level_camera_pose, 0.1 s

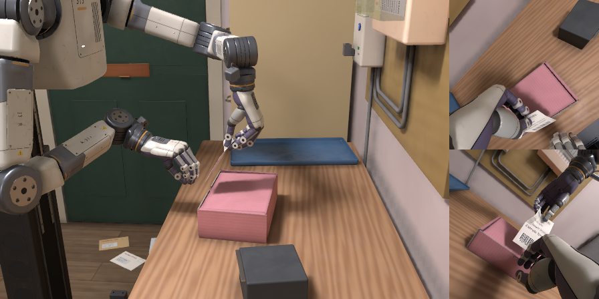R -103 462 1084, 40 91 -8, 89 -41 -19, 8, tips 15 36 123, 21 57 125, 4 59 125, -12 60 121, -28 62 109. L 9 364 1062, -54 83 12, -81 -56 17, 0, tips 15 -40 124, 22 -51 126, 4 -53 125, -12 -47 122, -27 -49 109. Base. Camera 1331, -1 34 94, 100 2 0
R474616521540591492589459481008t500500500i500500500m500500500r500500500l500500500 L502591515446583512419444517000t500500500i500500500m500500500r500500500l500500500 B500500500

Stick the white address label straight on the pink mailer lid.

R478613520526596495594473480003t500504499i499498499m500499500l500501500 L509593514435575514427434516000t500492497i499505498m500502499
